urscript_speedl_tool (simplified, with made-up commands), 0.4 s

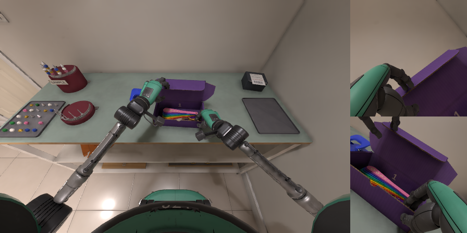R 114 468 326, -22 92 32, -12 -35 93, 2, tips 16 36 124, 24 56 127, 5 52 124, -10 43 56, -22 41 51. L -48 355 416, 32 67 67, -28 74 -61, 34, tips 15 -23 125, 23 -71 126, 6 -73 126, -10 -40 66, -22 -39 60. Base. Head 0 46. Camera 1303, 0 79 61, 100 0 0

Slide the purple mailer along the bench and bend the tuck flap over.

right: speedl(in_tool([0.000, 0.000, 0.000, 0.00, 0.00, 0.00]), a=5)
right: rq_move(187)
right: set_thumb([0.000, -0.032, 0.000])
right: set_index([-0.001, 0.037, -0.002])
right: set_middle([0.000, 0.036, 0.003])
right: set_ring([0.000, -0.008, 0.008])
right: set_little([0.002, -0.005, 0.013])
left: speedl(in_tool([-0.103, 0.046, -0.100, -0.20, 0.22, -0.48]), a=5)
left: rq_move(160)
left: set_thumb([0.000, 0.000, 0.000])
left: set_index([0.000, 0.000, 0.000])
left: set_middle([0.000, 0.003, 0.000])
left: set_ring([0.000, 0.000, 0.000])
left: set_little([0.000, 0.000, 0.000])
set_base([0.000, 0.000, 0.000])
set_head([0.00, 0.00])
